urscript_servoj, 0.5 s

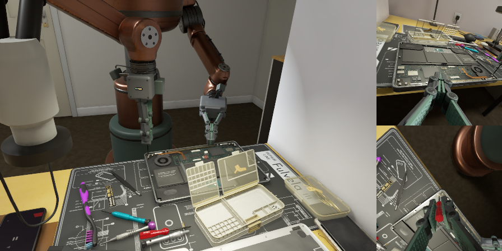R joints 3 69 -63 122 33 -60 -134, 257 -375 87, 1 0 -100, -28 96 0, 12. L joints 18 -1 -49 53 110 -27 73, 402 -226 34, 24 -91 -33, -97 -26 0, 0. Torso joints 632. Camera 570 -888 422, -31 84 -45, 93 36 3
servoj([0.0539, 1.2093, -1.0979, 2.1217, 0.5684, -1.0399, -2.3341]) # right
rq_move(234) # right
servoj([0.3061, -0.0088, -0.8498, 0.9334, 1.9231, -0.4692, 1.2734]) # left
rq_move(255) # left
set_torso([0.632])

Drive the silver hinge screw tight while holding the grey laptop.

servoj([-0.0834, 1.1203, -0.9009, 2.1010, 0.5790, -1.1213, -1.7817]) # right
rq_move(255) # right
servoj([0.3087, -0.0153, -0.8462, 0.9147, 1.9210, -0.4694, 1.2658]) # left
set_torso([0.633])
